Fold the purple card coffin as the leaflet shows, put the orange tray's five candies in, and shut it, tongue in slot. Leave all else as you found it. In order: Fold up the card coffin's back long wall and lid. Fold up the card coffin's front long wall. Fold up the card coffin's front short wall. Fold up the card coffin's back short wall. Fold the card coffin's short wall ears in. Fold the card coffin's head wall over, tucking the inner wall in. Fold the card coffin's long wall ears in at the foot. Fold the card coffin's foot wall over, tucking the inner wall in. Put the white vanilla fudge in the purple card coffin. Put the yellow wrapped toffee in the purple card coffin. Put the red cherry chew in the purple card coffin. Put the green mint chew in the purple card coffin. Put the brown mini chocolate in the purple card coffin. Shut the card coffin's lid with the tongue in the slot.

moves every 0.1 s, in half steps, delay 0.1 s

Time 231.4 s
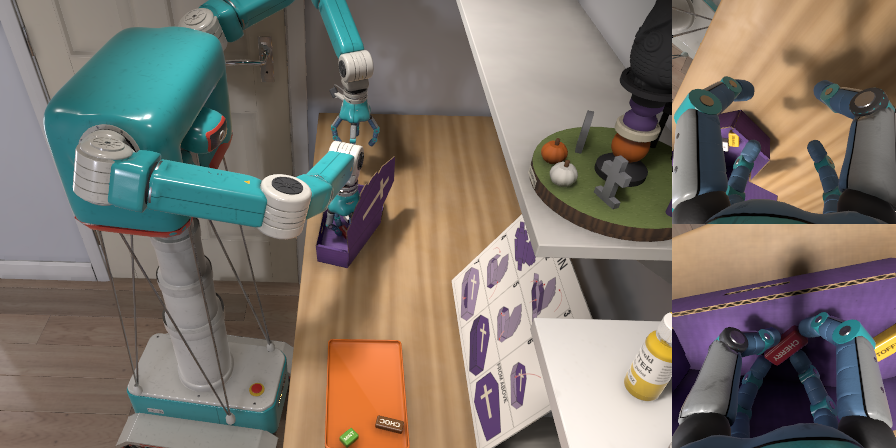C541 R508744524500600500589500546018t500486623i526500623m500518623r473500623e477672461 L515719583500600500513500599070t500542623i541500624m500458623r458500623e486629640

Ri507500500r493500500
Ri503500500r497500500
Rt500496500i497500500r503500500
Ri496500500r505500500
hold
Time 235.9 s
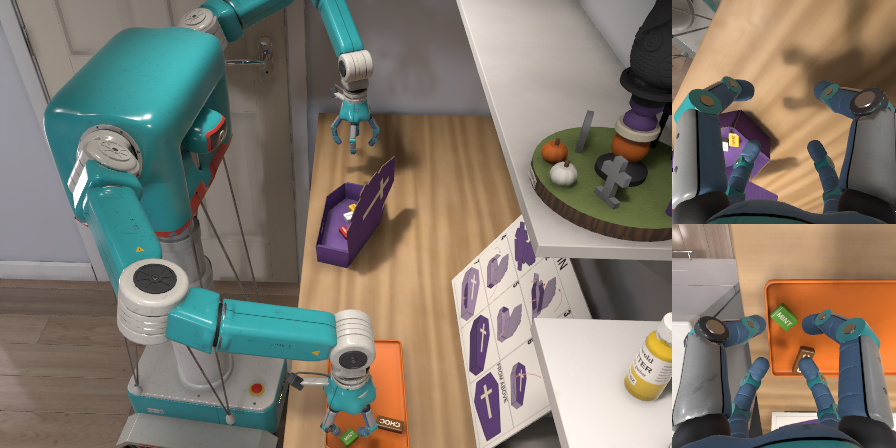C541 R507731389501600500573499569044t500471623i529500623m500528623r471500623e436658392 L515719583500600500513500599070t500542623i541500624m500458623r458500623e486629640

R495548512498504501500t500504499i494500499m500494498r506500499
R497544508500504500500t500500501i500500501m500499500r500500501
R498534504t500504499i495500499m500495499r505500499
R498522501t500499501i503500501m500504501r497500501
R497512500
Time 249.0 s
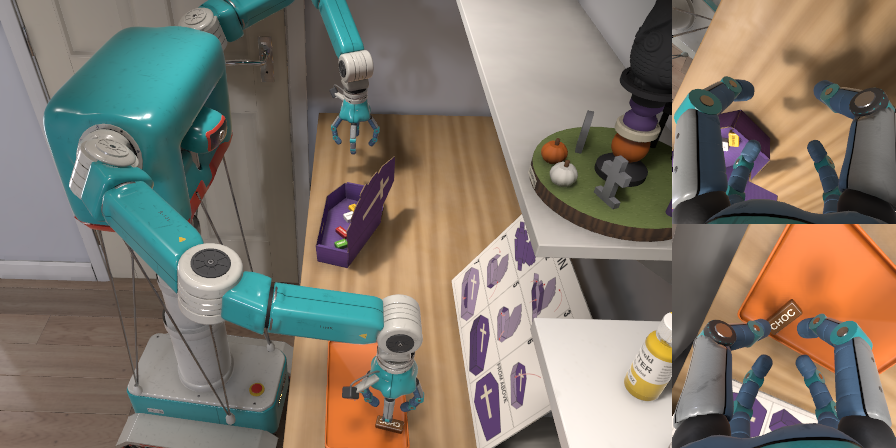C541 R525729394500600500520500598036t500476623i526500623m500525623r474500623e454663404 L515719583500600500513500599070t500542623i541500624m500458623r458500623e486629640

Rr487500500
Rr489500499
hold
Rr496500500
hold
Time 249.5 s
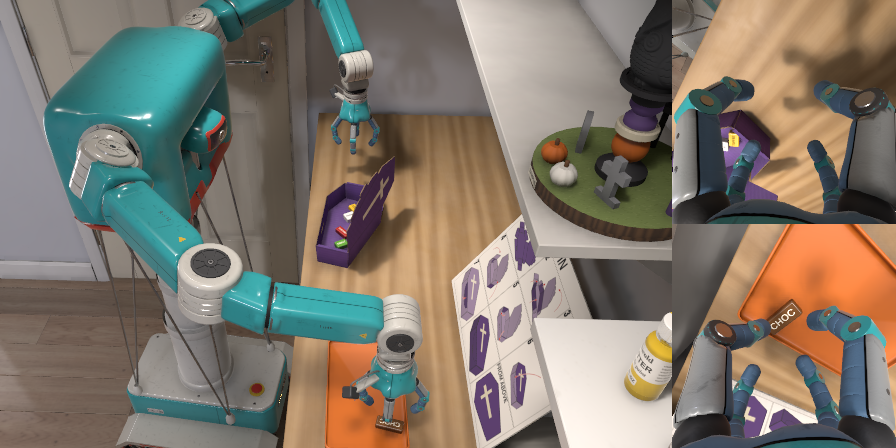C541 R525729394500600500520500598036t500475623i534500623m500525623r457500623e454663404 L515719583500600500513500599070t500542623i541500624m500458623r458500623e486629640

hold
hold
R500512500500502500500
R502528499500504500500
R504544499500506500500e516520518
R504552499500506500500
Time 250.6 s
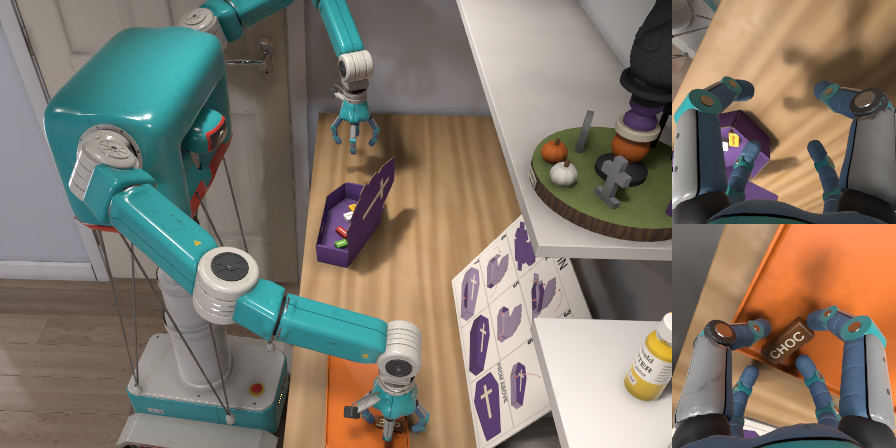C541 R526743394500600500524500597036t500475624i535500623m500525623r455500623e458670410 L515719583500600500513500599070t500542623i541500624m500458623r458500623e486629640

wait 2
R497496500
hold
Rt500503501m500498501
hold
Rt500503501
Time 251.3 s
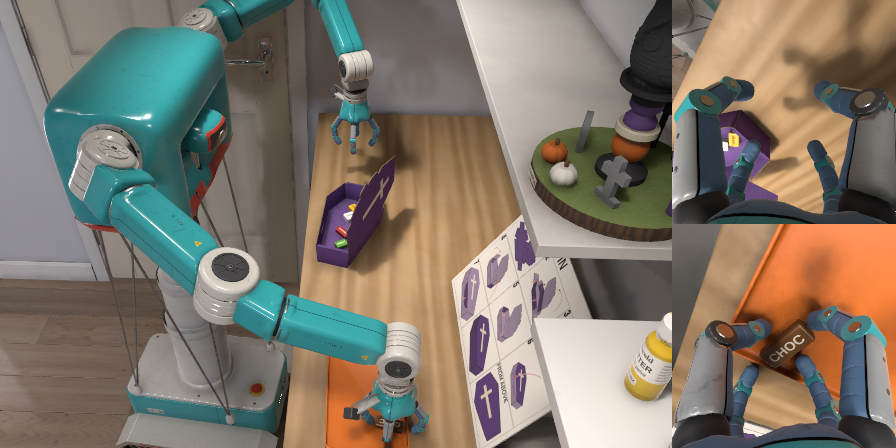C541 R526744394500600500524500597034t500477624i535500623m500525623r455500623e458671411 L515719583500600500513500599070t500542623i541500624m500458623r458500623e486629640

Rt500504501m500498501
Rt500504500m500498500
Rt500505499m500498500
Rt500506499m500498500
Rt500506499m500498500
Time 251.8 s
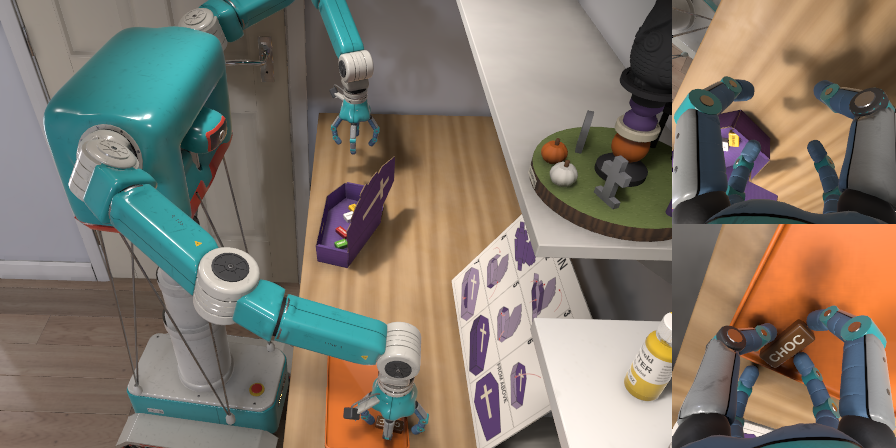C541 R526744394500600500524500597026t500483624i535500623m500522624r455500623e458671411 L515719583500600500513500599070t500542623i541500624m500458623r458500623e486629640

Rt500505499m500498500
Rm500497500
hold
Rt500503498
Rm500497500
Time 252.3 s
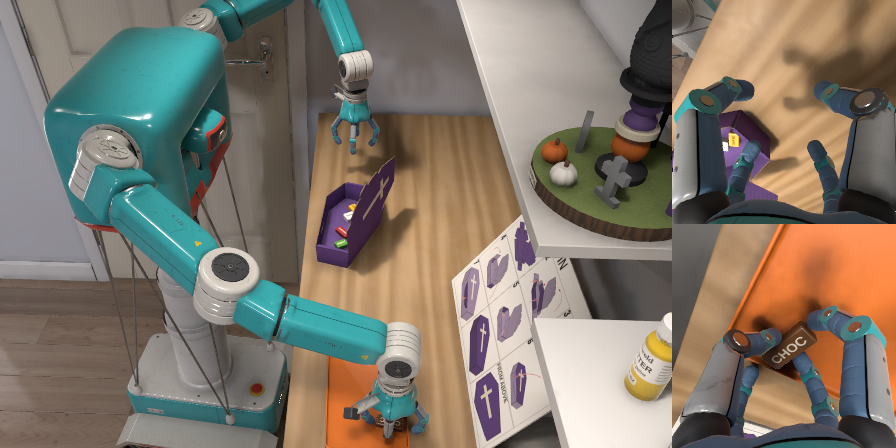C541 R526744394500600500524500597020t500488624i535500623m500521625r455500623e458671411 L515719583500600500513500599070t500542623i541500624m500458623r458500623e486629640

R498494501
R498482501
R498468504500502500500t500502500
R494452527500504500500
R490442556500506500500
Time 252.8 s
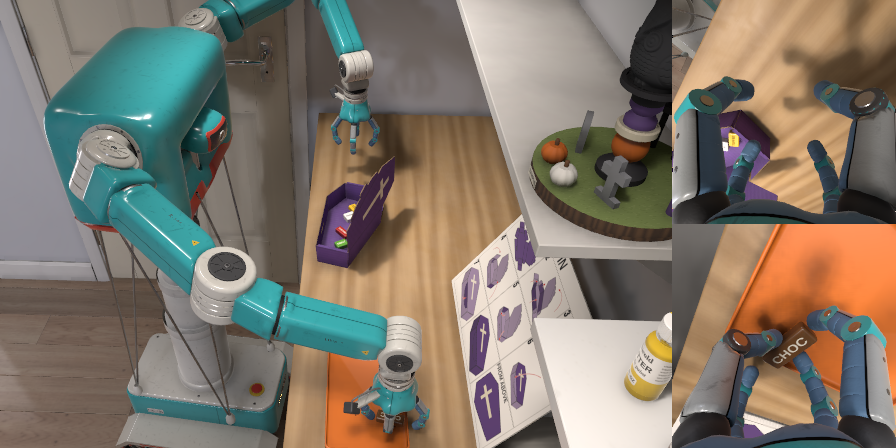C541 R526740395500600500525500597019t500488623i535500623m500521626r455500623e457669409 L515719583500600500513500599070t500542623i541500624m500458623r458500623e486629640

R485440587500508500500
R482444608500508500500e486462481
R481448615500510500500e495464491
R482446616500510500500
R482446616500510500500
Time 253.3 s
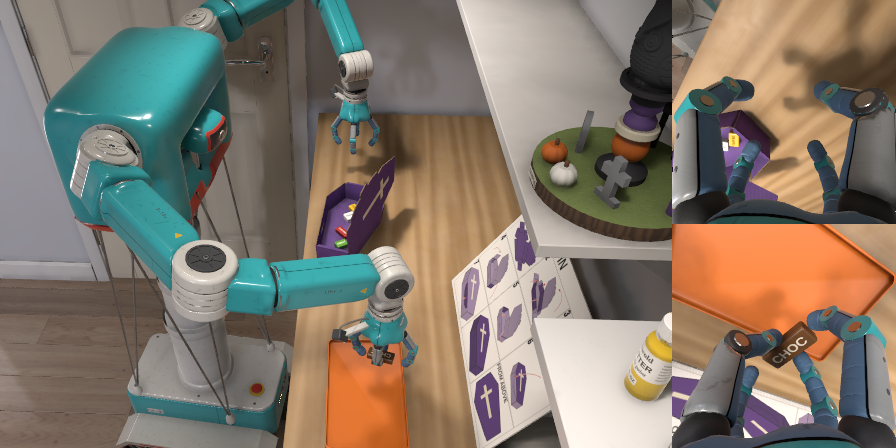C541 R522725422500600500532500595019t500489623i535500623m500521626r455500623e452660403 L515719583500600500513500599070t500542623i541500624m500458623r458500623e486629640

R482448616501510502500
R482448619503512500500
R482446619502512499500e533476532
R479446616500510500500
R479446616501510502500
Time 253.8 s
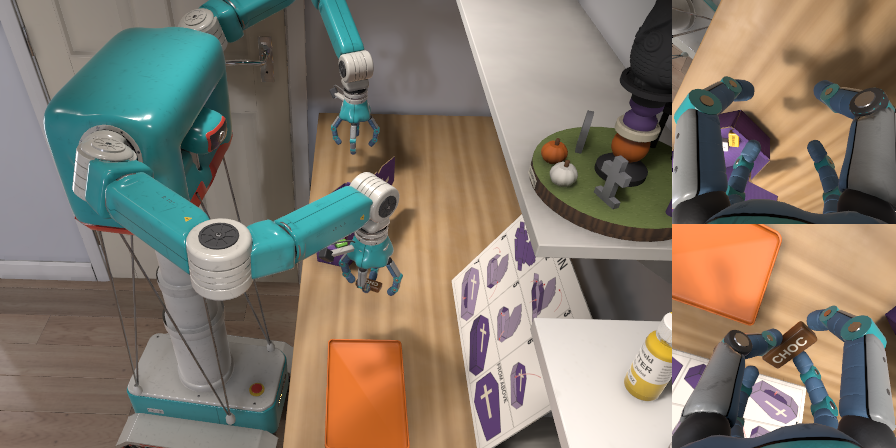C541 R517711453501600500541500591019t500489623i535500623m500521626r455500623e458654408 L515719583500600500513500599070t500542623i541500624m500458623r458500623e486630640

R482446616501510502500
R479448616500512500500
R464456608500516500500
R446466597502520499500e524480543
R421480579502526499500e511484522
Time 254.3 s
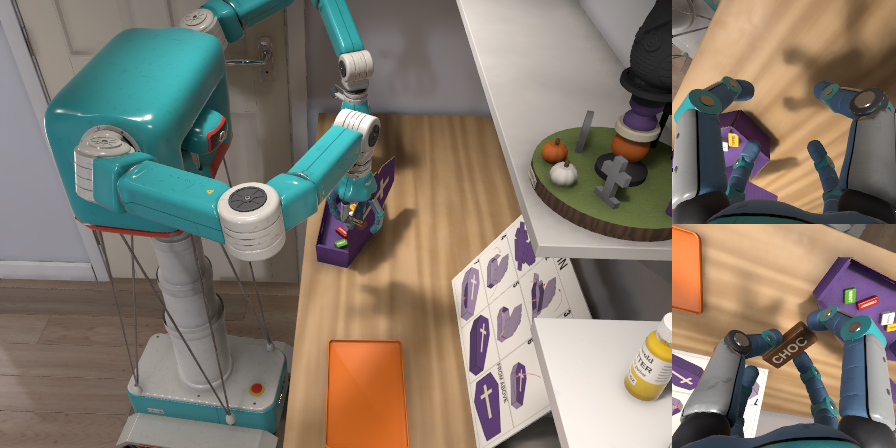C541 R509699484500600500552500585019t500489623i535500623m500521626r455500623e469648423 L515719583500600500513500599070t500542623i541500624m500458623r458500623e486630640

R400492568501532502500e509488519
R412510566501534502500e514500528
R443526568500532500500e521512543
R491548574500528500500
R531568582501524502500
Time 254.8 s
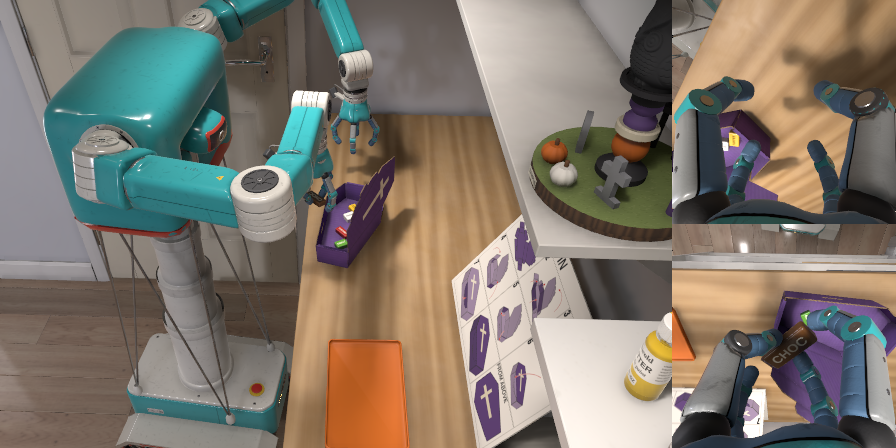C541 R490701504500600500574500567019t500489623i535500623m500521626r455500623e473647431 L515719583500600500513500599070t500542623i541500624m500458623r458500623e486629640

R548578583501522502500
R551578583502522499500
R551580580500520497500
R549580574500518497500
R539568551502514499500
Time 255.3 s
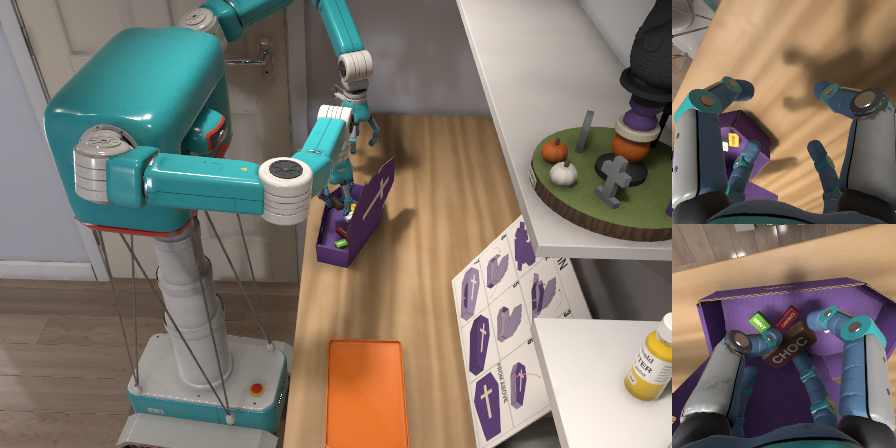C541 R503723526499600500586501551019t500489623i535500623m500521626r455500623e479660456 L515719583500600500513500599070t500542623i541500624m500458623r458500623e486629640

R526550527502508499500
R514526509
hold
R500498500
hold
Rt500500499i505500501
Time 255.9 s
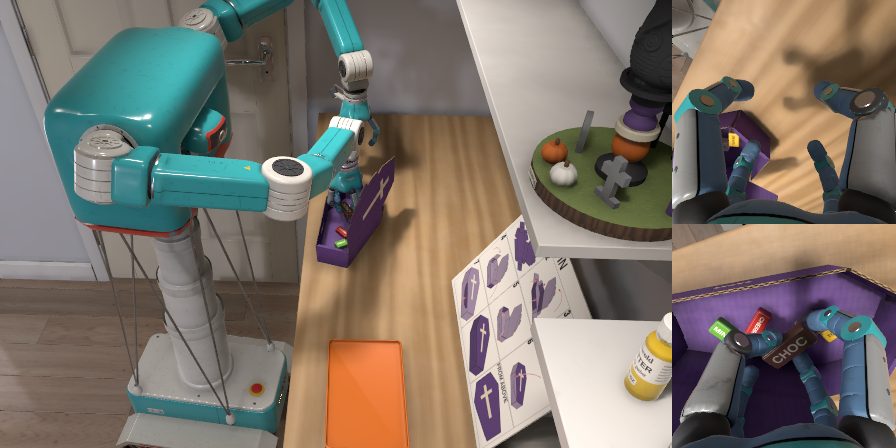C541 R508733532500600500589500546019t500489623i535500623m500521626r455500623e478667467 L515719583500600500513500599070t500542623i541500624m500458623r458500623e486629640

Rt500499499i506500501
hold
Ri504500500
Rt500501500i504500500
Rt500503500m500498500
Rt500504500i504500500
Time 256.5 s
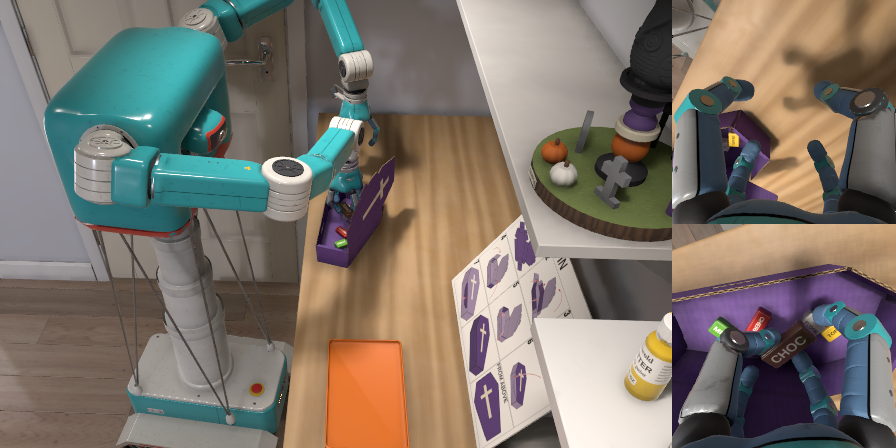C541 R508733532500600501589500546020t500487623i541500624m500520625r455500623e478667467 L515719583500600500513500599070t500542623i541500624m500458623r458500623e486629640

hold
hold
hold
R496492501500494500500
R493488501500482500500
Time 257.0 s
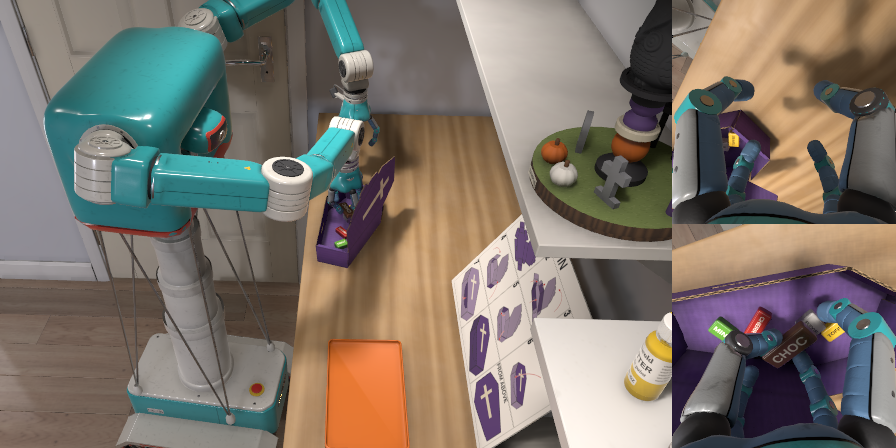C541 R508733532500600500588500547019t500489624i545500624m500521626r455500623e478667467 L515719583500600500513500599070t500542623i541500624m500458623r458500623e486629640

R490486501500468500500
R486486502500456500500
R483490504500446500500e503488500
R480496504499444498500
R484498503499454498500
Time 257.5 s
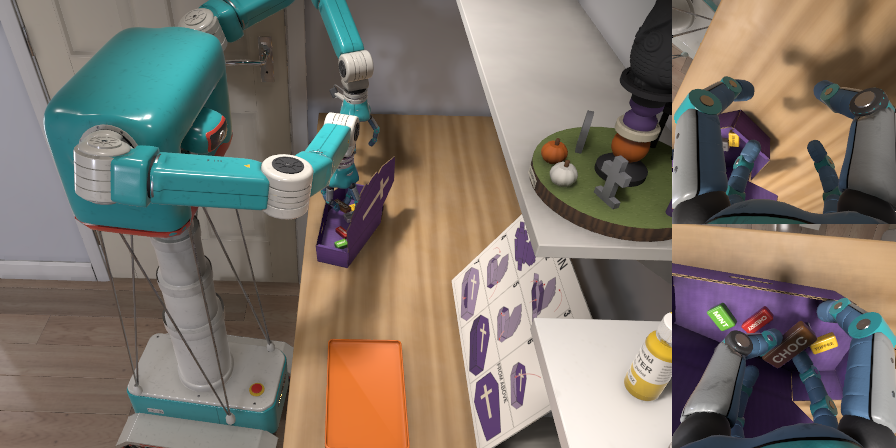C541 R505730532500600501565500576019t500489624i545500624m500521626r455500623e479665466 L515719583500600500513500599070t500542623i541500624m500458623r458500623e486629640

R489500502498466501500
R493506501498482501500
R496516501
R497526500
R499534498
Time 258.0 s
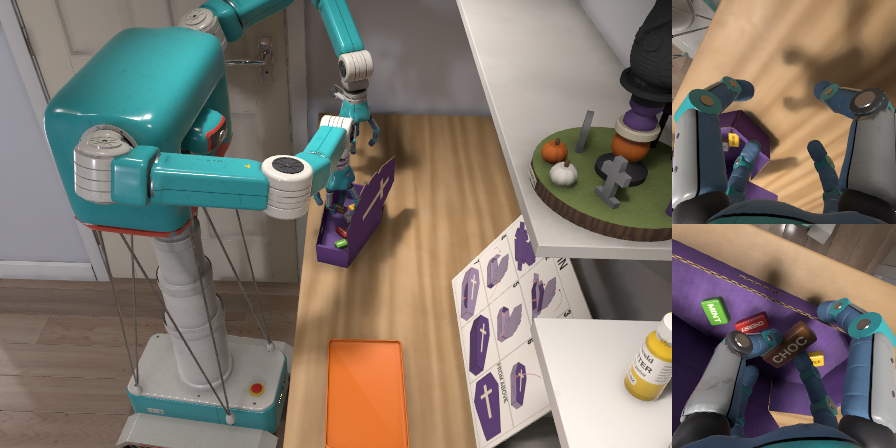C541 R503733533500600500547500588019t500489624i545500624m500521626r455500623e479665466 L515719583500600500513500599070t500542623i541500624m500458623r458500623e486629640

R500534500
R498530501
R498524501
R497520500
R499516498
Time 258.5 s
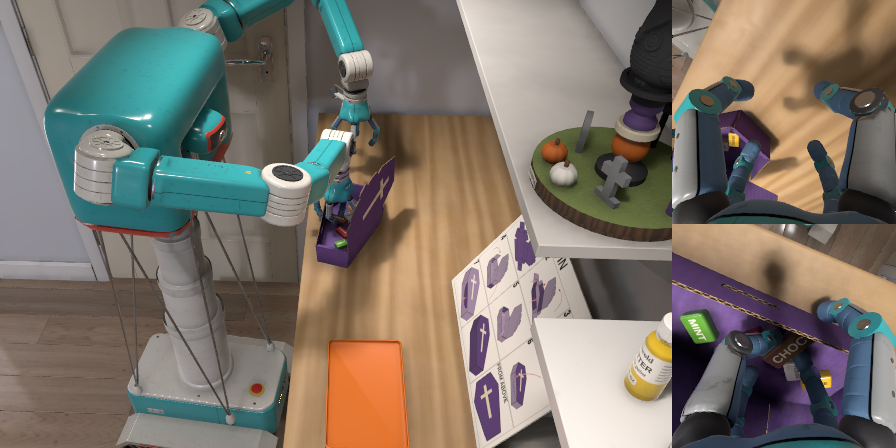C541 R503742533500600500547500588019t500489624i545500624m500521626r455500623e477671467 L515719583500600500513500599070t500542623i541500624m500458623r458500623e486629640

R500510500
R500504500
hold
Rt500499499i502500499
Rt500498499
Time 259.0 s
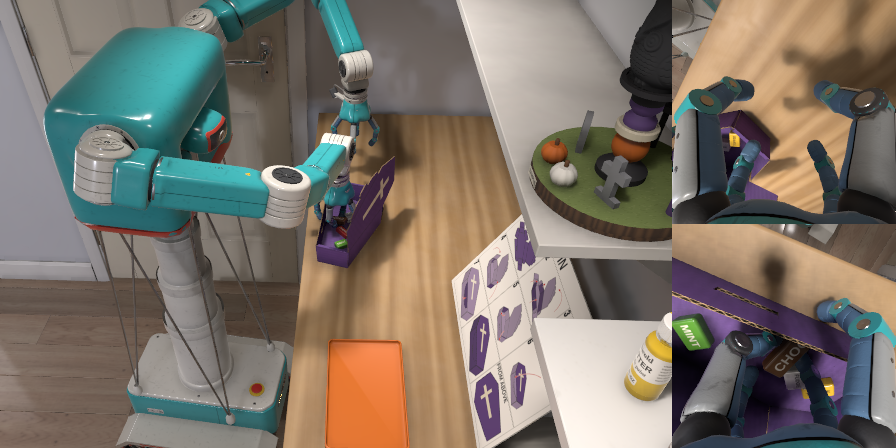C541 R503744533500600500547500588019t500489624i545500624m500521626r455500623e477672468 L515719583500600500513500599070t500542623i541500624m500458623r458500623e486629640

hold
Rt500499499
hold
R497498500t500502501
Rt500499500m500503500
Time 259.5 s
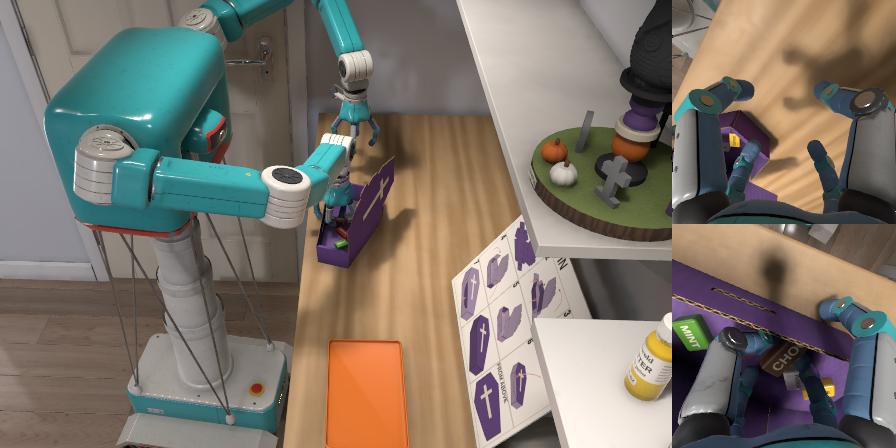C541 R503744533500600500547500588020t500486623i547500623m500520626r455500623e477672468 L515719583500600500513500599070t500542623i541500624m500458623r458500623e486629640

Rt500497499
Rt500497499
Rt500496499m500503500
Rt500498500m500504500
Rm500504501
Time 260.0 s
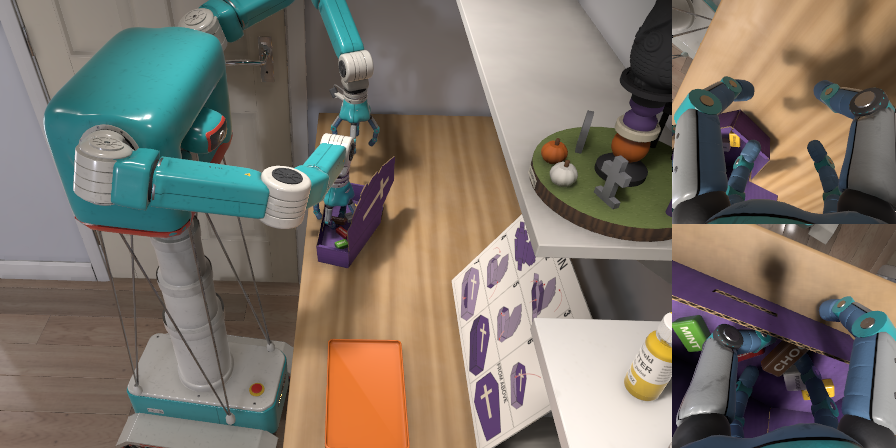C541 R503744533500600500547500588026t500483622i547500623m500522626r455500623e477672468 L515719583500600500513500599070t500542623i541500624m500458623r458500623e486629640

Rt500501501m500504501
Rm500501501
Rm500499501
Rm500497500
Rm500497500
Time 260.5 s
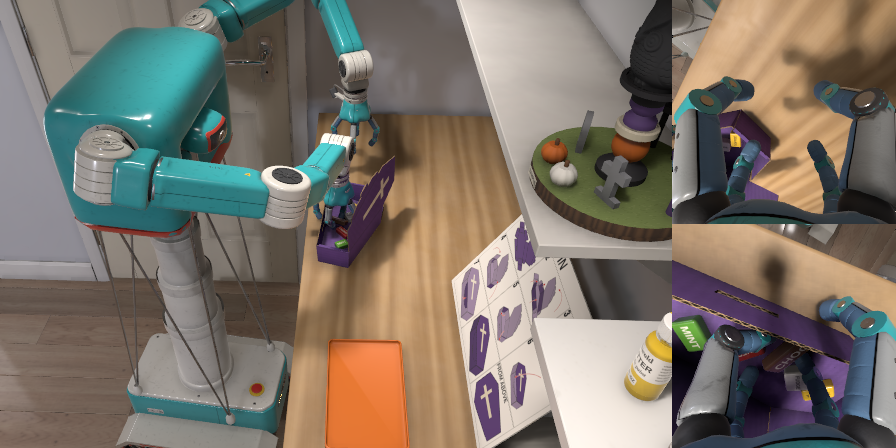C541 R503744533500600500547500588027t500483623i547500623m500524626r455500623e477672468 L515719583500600500513500599070t500542623i541500624m500458623r458500623e486629640

hold
hold
hold
R499490498m500499499 L477500491t500506500i506500500m500494500r495500500
R499476498m500501499 L452504478t500514500i514500500m500486500r486500500
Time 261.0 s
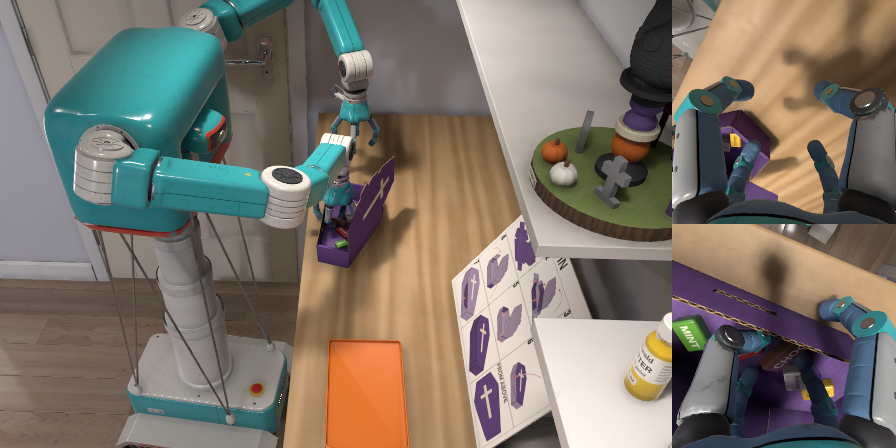C541 R503744533500600500547500588026t500483623i547500623m500522626r455500623e477672468 L514719583500600500513500599070t500542623i542500624m500458623r458500623e486629640

R498458501 L426510466t500520500i522500500m500479500r479500500e508494485
R498446501t500499500m500502500 L407514457t500525500i526500500m500474500r474500500e515494474
R498438494500492500500m500502500 L404516448t500519499i519500499e524504458
R496436483500482500500m500502500 L411518440e532508443
R493442461500462500500m500502499e505462451 L420520429
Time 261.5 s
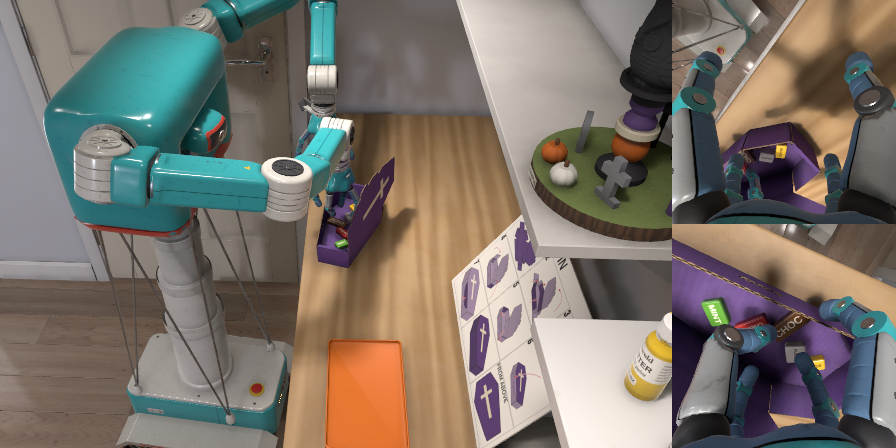C541 R503732532500600500543500590028t500482623i547500623m500524625r455500623e478666465 L493723572501600500513500599126t500572623i571500624m500428623r428500624e489629634

R490452443500446500500m500502499e502464435 L426522418
R490462445500448500500m500502499e500472445 L431524414498498501500
R491474460500460500500m500502499 L434524417t500499500
R496486480500478500500m500502499 L445520434
Rm500501499 L459514453
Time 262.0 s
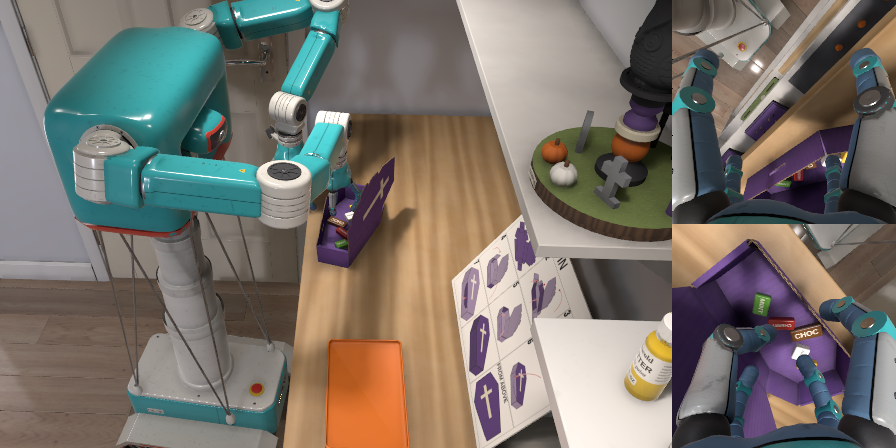C541 R501722519501600500504500600030t500482623i547500623m500526624r455500623e479658452 L473730551500600500513500599126t500573623i572500623m500427623r427500623e499636608

L479506476
hold
hold
hold
R486496481500494500500t500488500i486500500m500506500r512500500 L506512500
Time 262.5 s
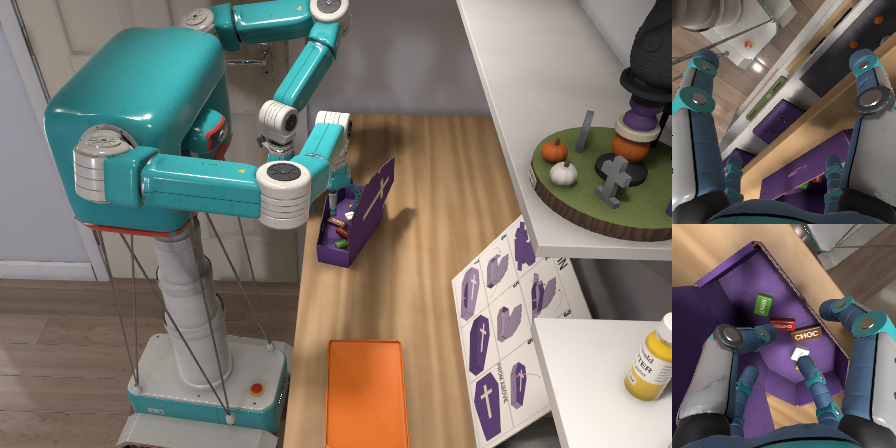C541 R501722519500600500503500600031t500482623i547500623m500527623r455500623e479658451 L470732546500600500512500599126t500572623i572500623m500427623r427500623e501639599

R473494457500486500500t500476500i495500500m500515500r504500500 L511528501
R461490431500480500500t500470500i505500500m500522500r493500500 L511538501
R451488410500476500500t500474500i515500500m500523500r484500500 L510540499
R447488403500474500500 L506534500
R449490404498474501500 L503522500
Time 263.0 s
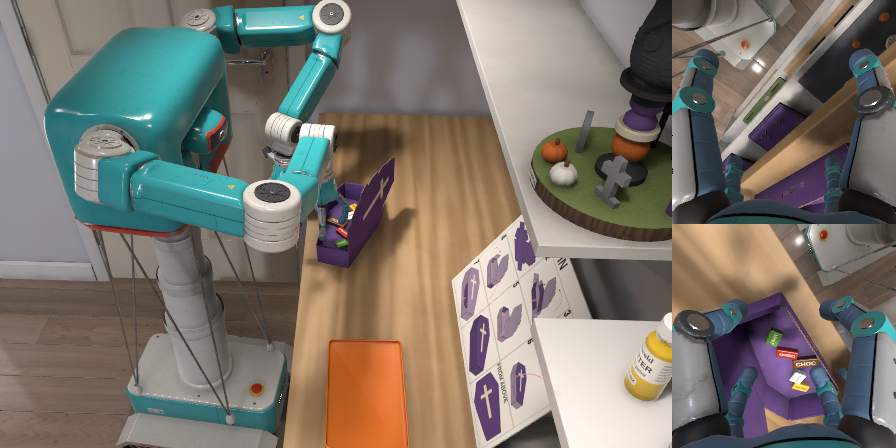C541 R492720502501600501487500599086t500450624i550500624m500549624r450500624e475656435 L473741546500600500512500599126t500572623i572500623m500427623r427500623e501646599

R466490405498478501500e453480416
R489488409498482501500 L498500501
R525486412
R555486417500496500500
R576484432 L500498500
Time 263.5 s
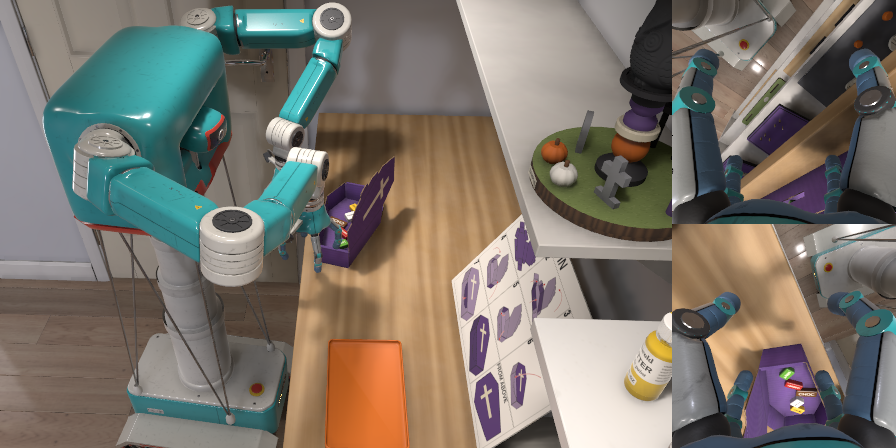C541 R490717477500600500471500596095t500446623i554500623m500555623r445500623e462652413 L473743546500600500513500599126t500572623i572500623m500427623r427500623e501648599

R586484449
R595482476
R601482497
R595484518
R582488537
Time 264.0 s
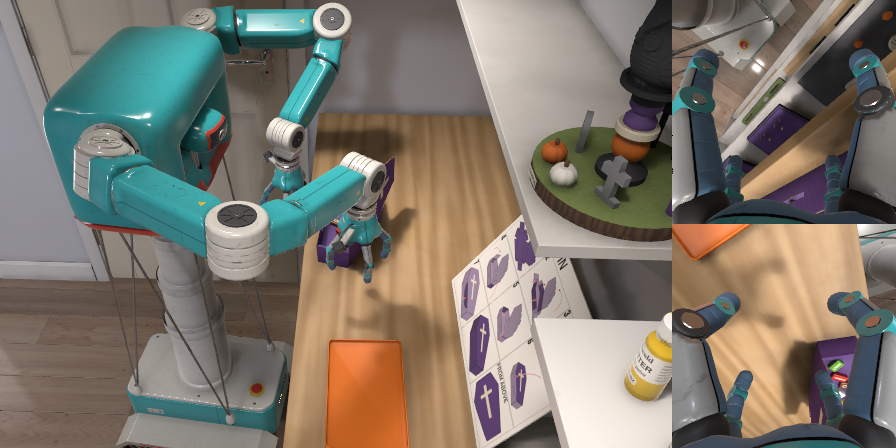C541 R516714469500600500471500596096t500445623i554500623m500555623r445500623e464651415 L473743546500600500513500599126t500572623i572500623m500427623r427500623e501648599

R561492567e545500583
R542496591e545500591
R532498604e538502599
R528502605500502500500
R529496607
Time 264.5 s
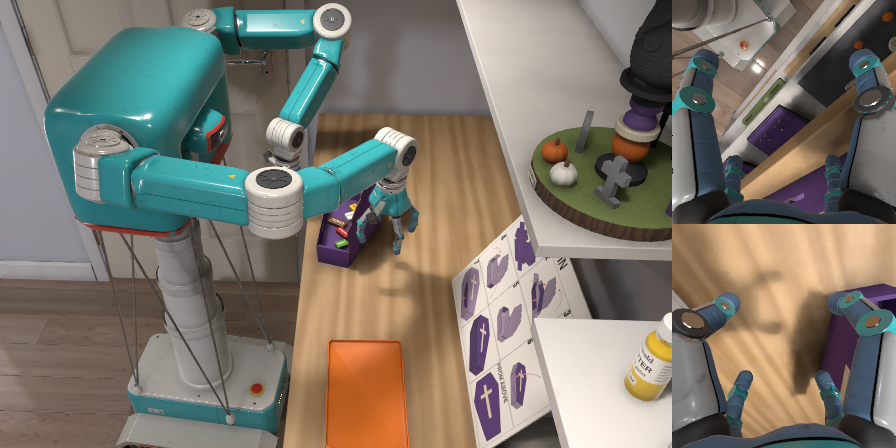C541 R530713491500600500471500596096t500445623i554500623m500555623r445500623e476652439 L473743546500600500513500599126t500572623i572500623m500427623r427500623e501648599

R525504602
R524498585
R517498559
R506498529
hold
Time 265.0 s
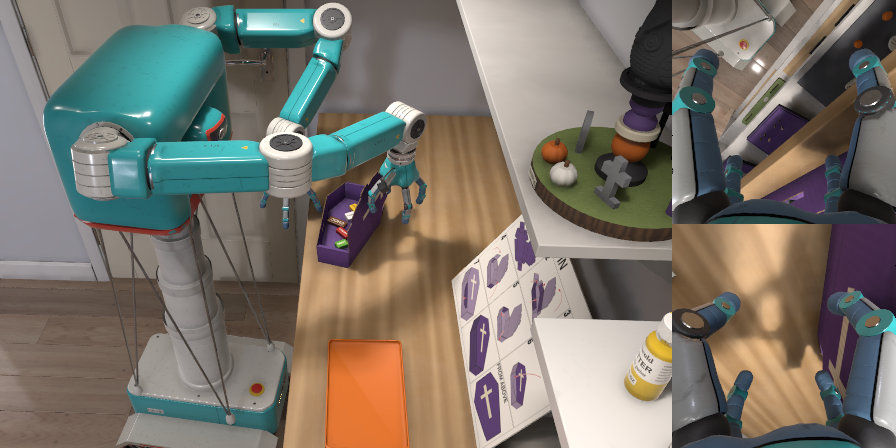C541 R537714512500600500472500596096t500445623i554500623m500555623r445500623e479654467 L473743546500600500513500599126t500572623i572500623m500427623r427500623e501648599

hold
hold
R490498506 L503498500
R479498510500498500500 L506498498
R468500515501498502500 L509498498
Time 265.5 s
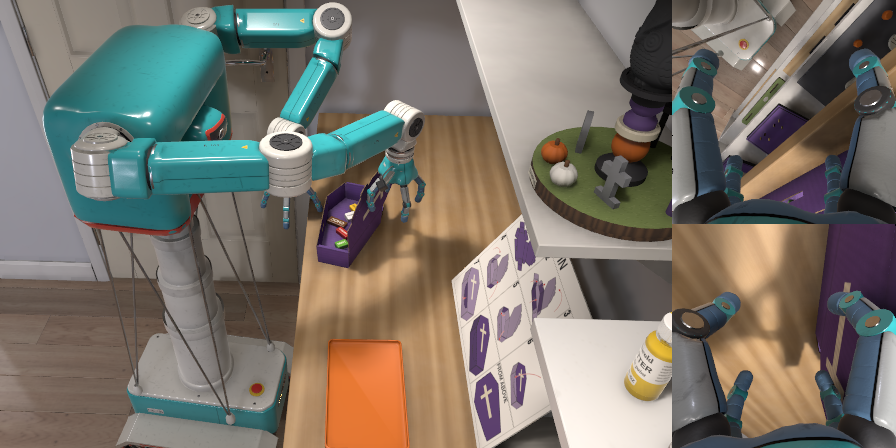C541 R535714514500600500471500596096t500445623i554500623m500555623r445500623e479654468 L474743546500600500513500599126t500572623i572500623m500427623r427500623e501648599

R462504520502500506500 L511498498
R460510521504500507500 L511498498
R460518521505500509500 L509498498
R463522519505500509500 Lr498500499
R469524516505500509500
